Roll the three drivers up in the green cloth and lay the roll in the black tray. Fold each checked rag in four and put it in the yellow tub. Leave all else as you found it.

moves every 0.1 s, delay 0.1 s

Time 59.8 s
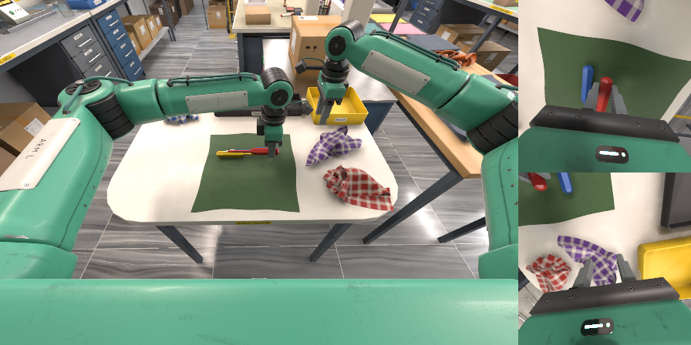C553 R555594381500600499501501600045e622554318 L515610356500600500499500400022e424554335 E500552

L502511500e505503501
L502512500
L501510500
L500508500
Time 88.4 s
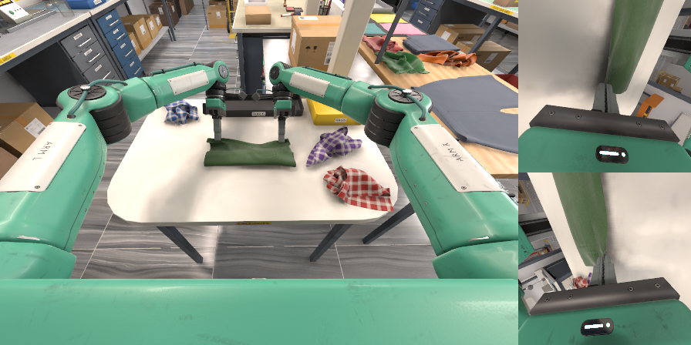C553 R524615374500574433501567574002e577560334 L469613377500574433500433426002e421557334 E500552

L500499499
hold
R500499499
hold
R500499499500500500510 L501499499500500500510
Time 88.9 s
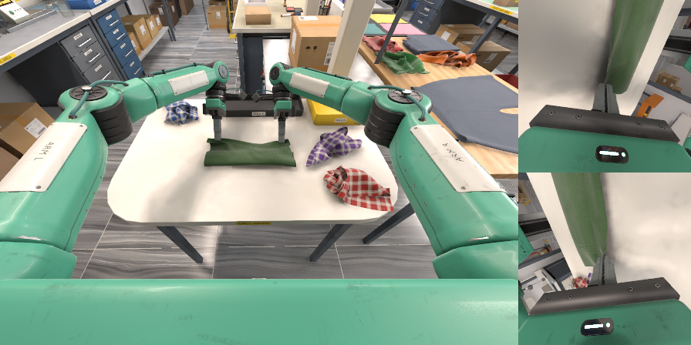C553 R524615374500574433501567574002e577560334 L469613377500574433500433426002e422557334 E500552

R500499500501500500508 L501499500501500500508
R501500501502500501507 L500499500502500500508
R501500501503500501500 L499499500503500500500
L500500500
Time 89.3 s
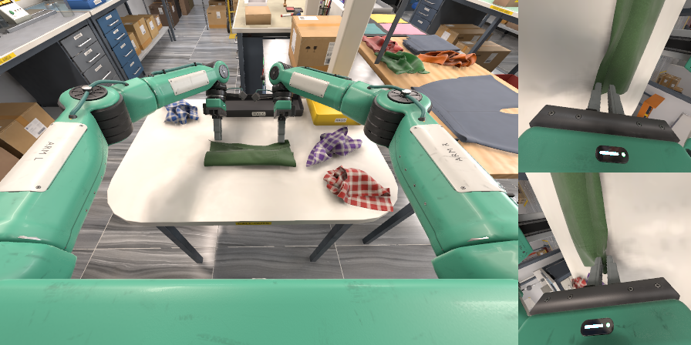C553 R524615375499576434500566576018e578559334 L469613377500576435500435424018e421556334 E500552

hold
R500499499
hold
hold
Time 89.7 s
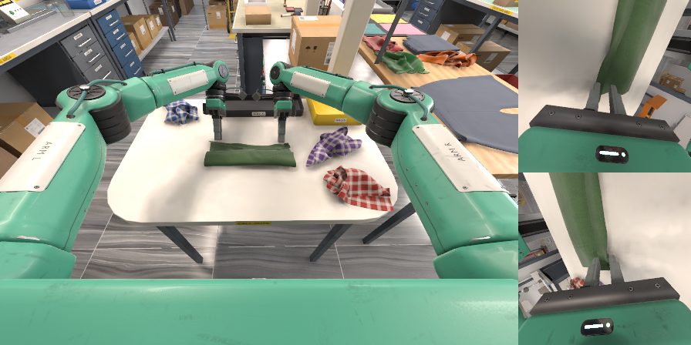C553 R524615375499576435500565576019e578559334 L469614378500576435500435424018e421556334 E500552

hold
hold
R501497501501500500500 L500497501501500500500
R501495504503500500500 L500495504503500500500
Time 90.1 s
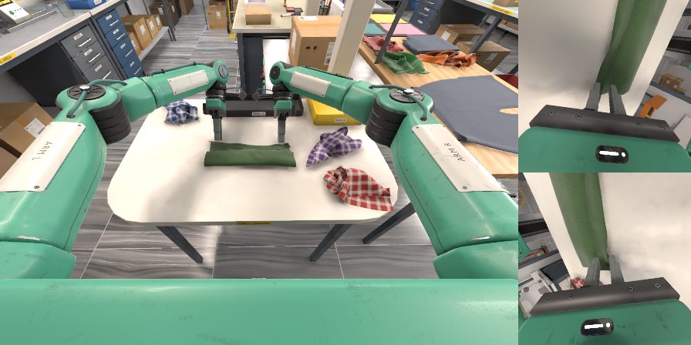C553 R524615375499576435500565576019e578559334 L469614378500576435500435424018e421556334 E500552

R500493508505500500500 L500492507505500500500
R500491509506500500500 L500491508506500500503
R500490508507500500500 L500490507507500500500
R500489506507500500510 L500489506507500500508
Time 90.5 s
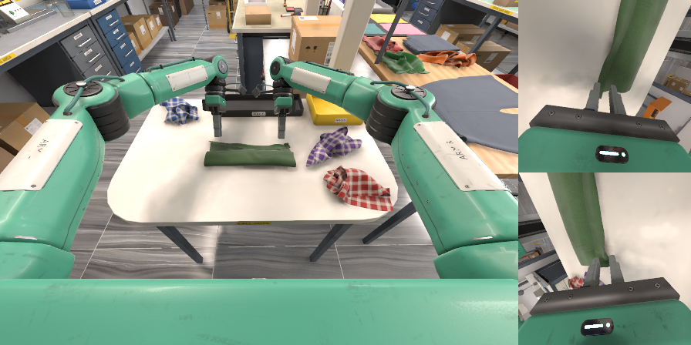C553 R524612379499581441500559581019e578556334 L469611381500581441500441419021e420553334 E500552

R499489502508500500500 L501489501508500499500
R498489498510500501509 L502489497509500499509e485487495
R497488493511500502500 L502487494511500498500e480485494
R496487490511500503509e522486495 L504486491512500498509e477486492
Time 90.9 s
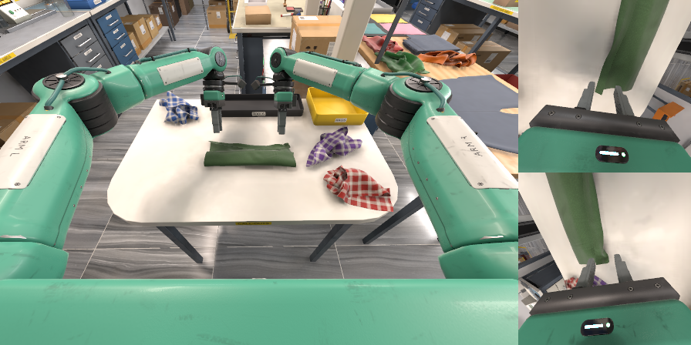C553 R523608380499588452500548588038e585551333 L470607382501588452499452412037e413547332 E500552

R495487489512501503500 L505487488512499497500e476488491
R494488488512501503509 L505488487512499497508
R494491487512501503500 L505491486512500497500
R494494487511500503507 L505493486511500497507
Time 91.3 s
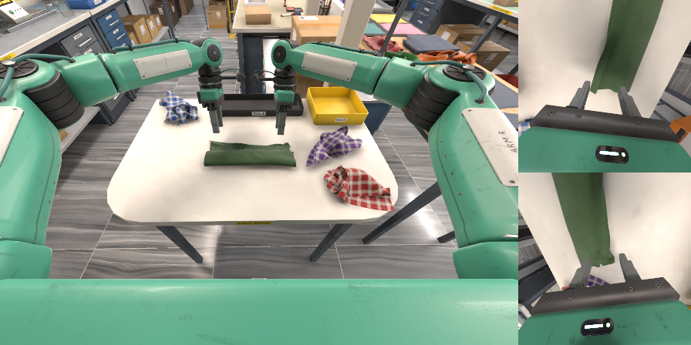C553 R521602376495595469499531595056e596545330 L472601377505595469498469405054e402541327 E500552

R494497486509501503500 L506497486509499497500
R494500485508501503507 L507499485508499497507
R494501484508501504500 L507501483509499496500
R493501483508501504507e515498494 L507501481509499496507
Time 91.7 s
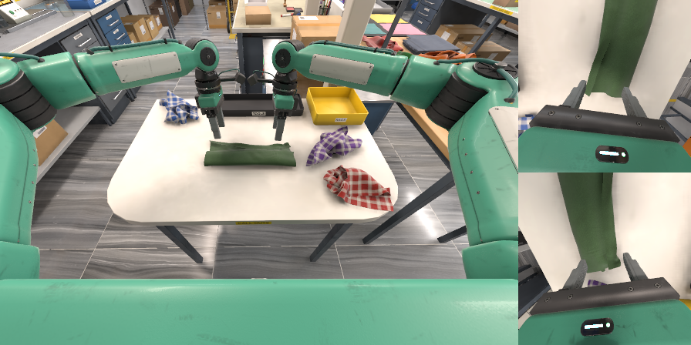C553 R518602370491598482499518598069e603544328 L474601371509598482498482402068e393541323 E500552

R492501482508501504500e512497495 L508501481508499496500
R493501483508501503507 L508501482507499496507
R495501485507501503500 L507501483506499497500
R495501487505501503507 L506501485506500498507
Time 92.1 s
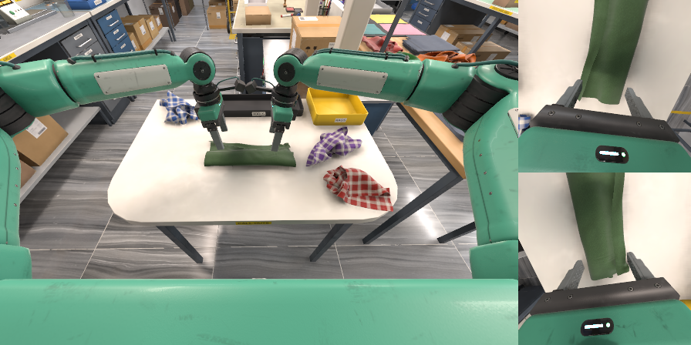C553 R515603363485599496500504600083e608543325 L477602363516599495499495400082e387541320 E500552

R496501489504500502500 L505500489504500498500
R498500493 L504500493502500499500
R499499496501500500500 L501500496501500499500
hold
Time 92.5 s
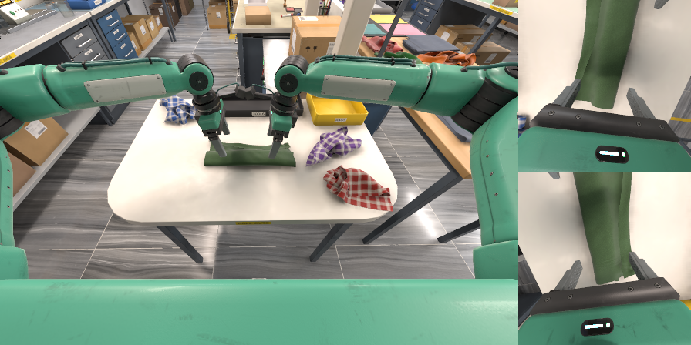C553 R514604360483599500500500600090e610543325 L479602360517599499499500400089e385541319 E500552

L500499499
hold
R501500499500500500496 L501499499500500500496
R501501498 L502501498
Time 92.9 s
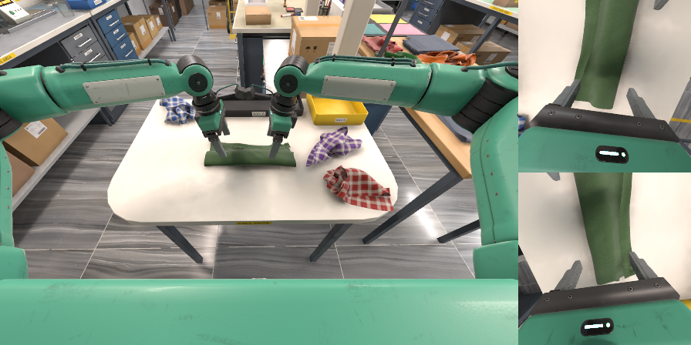C553 R514604360483599500500500600090e610543325 L479603360518598500499500400088e385541318 E500552

R502503497500500500496 L503503497500500500496
R503506496 L505506496
R504509495500500500496 L507508495500500500496e506500504
R504510495 L508510495e507502505
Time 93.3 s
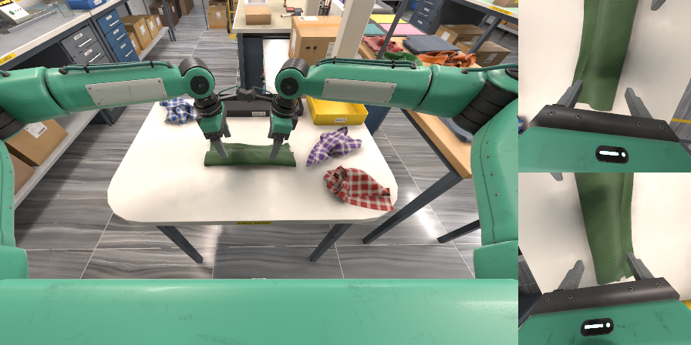C553 R514606359483599500500500600078e611545324 L480605359518598499499500400077e386542319 E500552

R504511495500500500496 L508511495500500501496
R503511495 L507511496
R502510496 L505510497
R501508498 L504508498
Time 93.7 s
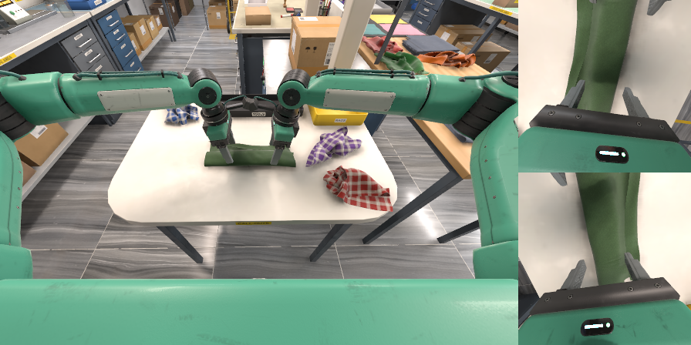C553 R516611357483599500500500600074e612547324 L483610357517599499499499400073e389544321 E500552

R500508499 L503508499
R500509500 L502508499
R500509500500500500497 L502509499
R499507500 L502508499
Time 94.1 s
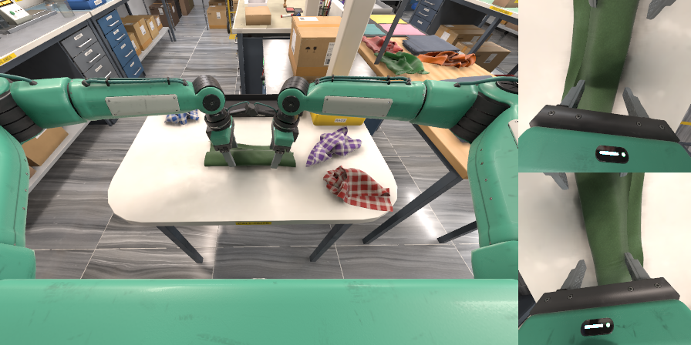C553 R516615357483599500500501600074e612550324 L484614357517599499499500400073e390546322 E500552

R499506500 L501507500
R499505500 L501504500
R500503499 L500502500
L500501499
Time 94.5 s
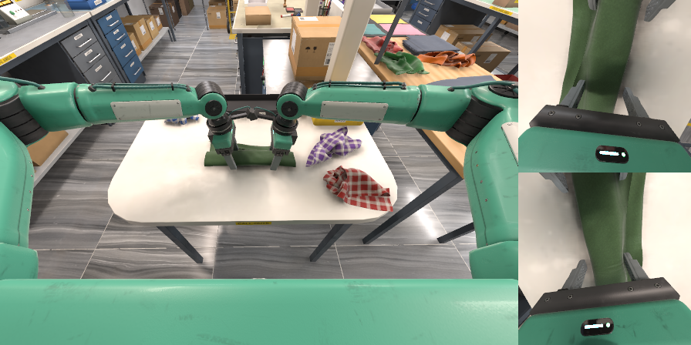C553 R515618357483599500500501600071e611551324 L485617357517598499499499400073e390547322 E500552

hold
hold
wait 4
R500499499500500500496 L500499499501500500496
R500499500 L500499500
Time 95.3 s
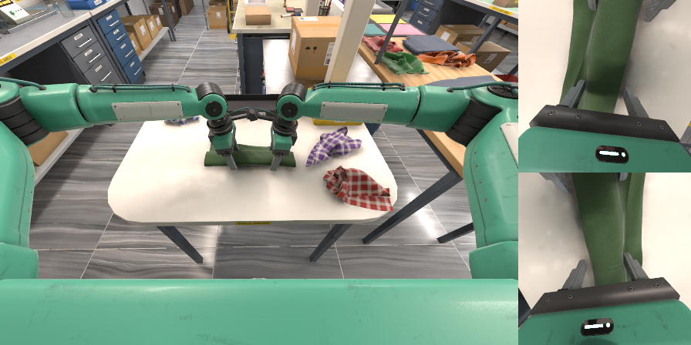C553 R516618357483599500500501600071e611551324 L485617357517599499499500400073e390548322 E500552

R500499500500500500496 L500499500500500500496
hold
R500500499500500501496 L500499499500500500496
hold
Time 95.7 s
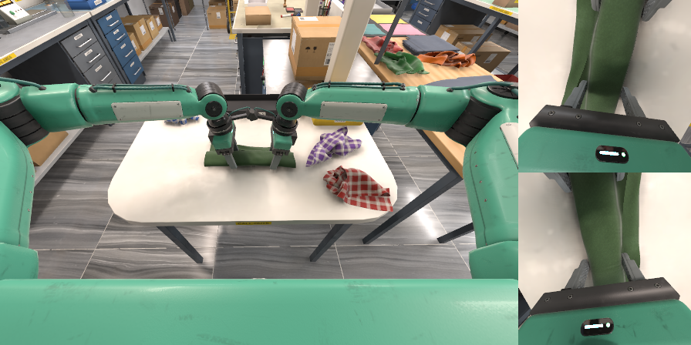C553 R515618357483599499500501600060e612551324 L485617358517599500499500400061e390548322 E500552

R500499499501500500497 L500499499500500500496
Re498497501
hold
hold
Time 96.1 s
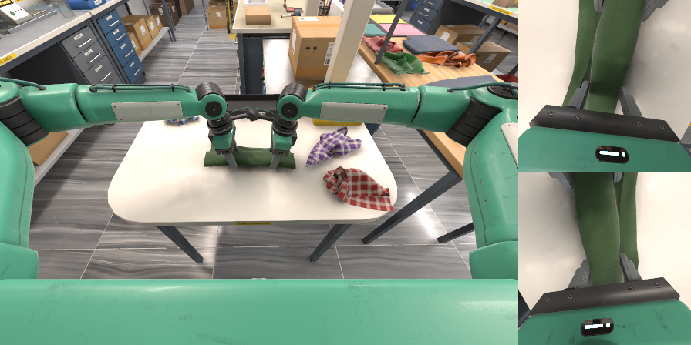C553 R515619357483599500500500600057e612551324 L485617358517598500499500400057e390548322 E500552

hold
R500499499500500500496 L501499499500500500496
R500499499
R500499499500500500496 L500499499500500500496
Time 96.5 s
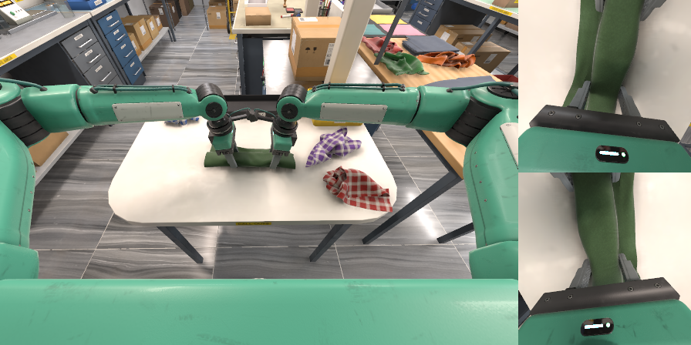C553 R515619357483599500500500600053e611551324 L485618358517598500499500400053e390548322 E500552

hold
R500499499500500500496 L500499499500500500496
hold
L500499500500500500497
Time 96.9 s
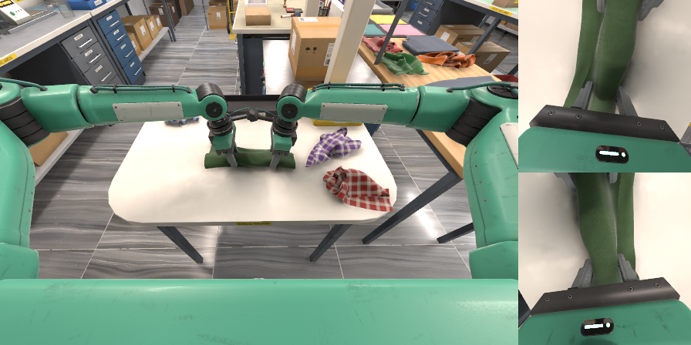C553 R515619357483599500500500600047e611551324 L485618358517598499499500400045e390548322 E500552

R500500500500500500496
hold
L500500499
hold
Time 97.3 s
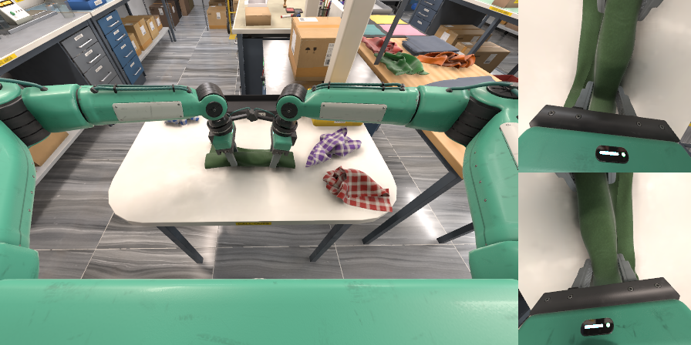C553 R515619358483599500500500600047e611551325 L485618358517598499499500400043e390548322 E500552

L500499499500500500496
L500499500
L500499500501500500496
hold
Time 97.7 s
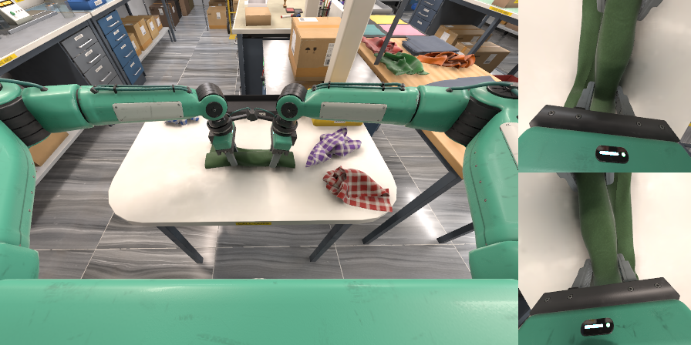C553 R515618358483599500501500600047e611551325 L485618358517598499499500400035e390548322 E500552

L500499499500500500496
hold
L500500500
hold
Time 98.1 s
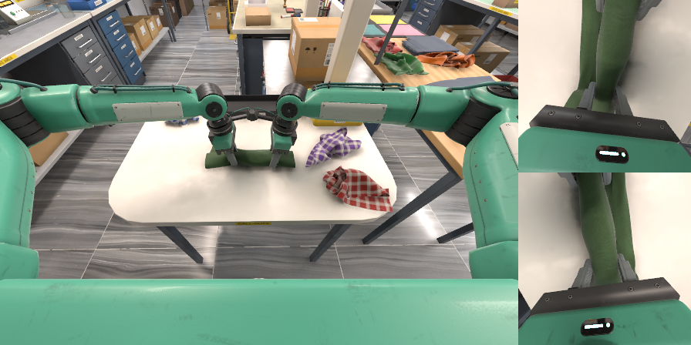C553 R515618358483598500501500600047e611551325 L485618358517598499499500400034e390548322 E500552

L500500500500499500496
hold
R500501500 L500500501
hold
L500500501
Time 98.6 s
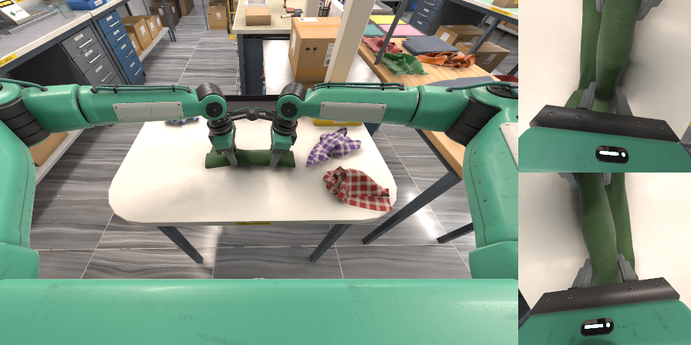C553 R515618358483599500501500600047e611551325 L485618358517598499499500400033e390548322 E500552

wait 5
R501500499 L500498500
R501497500 L500496501
R501493501 L500492502
R501489501 L500488503500500500496
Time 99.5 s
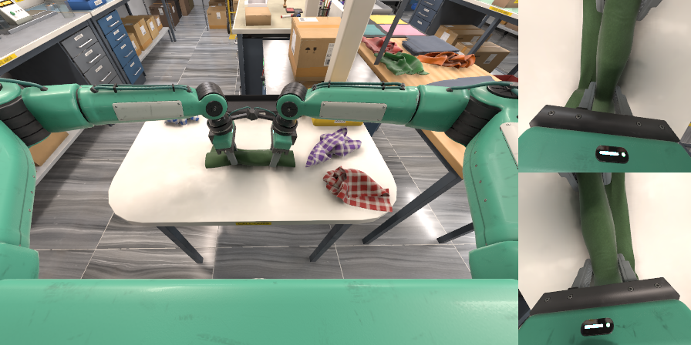C553 R515618358483598500501500600047e611550324 L485617358517598499499499400032e390548322 E500552

R501487501 L500486503
R501487503500500500496 L501486503501500500496
R501487504 L502487503e503493501
R501487504500500500496 L502488504500500500496e503494501
